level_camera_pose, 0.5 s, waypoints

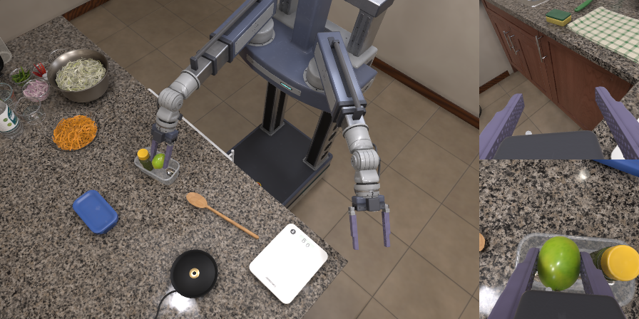R -259 1069 635, -25 87 -43, -86 0 51, 44. L 394 983 318, 8 50 -86, -100 0 -9, 80. Camera 2081, 2 86 52, 100 -2 0
R435767409475587457414500551044 L599746329508550414400500491080

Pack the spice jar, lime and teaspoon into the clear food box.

R435773409475587457414500551034 L599751330
